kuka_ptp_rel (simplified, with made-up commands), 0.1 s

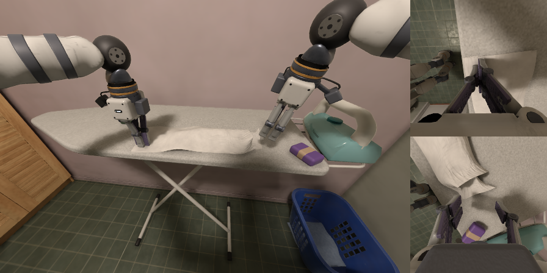R joints 146 35 73 86 -69 -82 -18, 511 -163 951, 23 11 -97, 89 -43 16, 70. L joints 142 40 69 86 -68 -91 -52, 474 226 898, 0 0 -100, 100 -7 0, 0. Torso joints 378. Camera 152 6 1154, 82 6 -57, 7 -100 0

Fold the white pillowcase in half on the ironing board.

R: PTP_REL {A1 -0.21, A2 0.26, A3 0.04, A4 -0.73, A5 1.57, A6 0.18, A7 2.25}
L: GRIP(0.2)
